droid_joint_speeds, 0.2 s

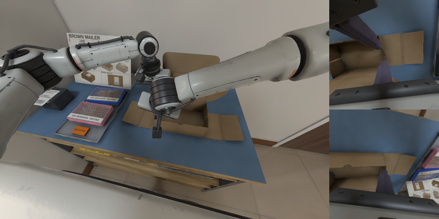R joints 110 0 -111 106 -109 60 -62, 434 114 95, 44 24 -86, -2 97 26, 0. L joints 87 32 -85 90 89 -89 59, 504 125 91, 2 -9 -100, -2 100 -9, 0. Torso joints 315. Base. Head 12 50. Camera 144 16 479, 63 13 -77, 21 -98 0

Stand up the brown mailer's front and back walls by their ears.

[0.00, 0.00, 0.00, 0.01, 0.00, 0.00, 0.01, 1.00, 0.00, 0.01, 0.00, 0.03, 0.00, 0.00, 0.02, 1.00, 0.000, 0.000, 0.000, 0.00, 0.00, 0.00]
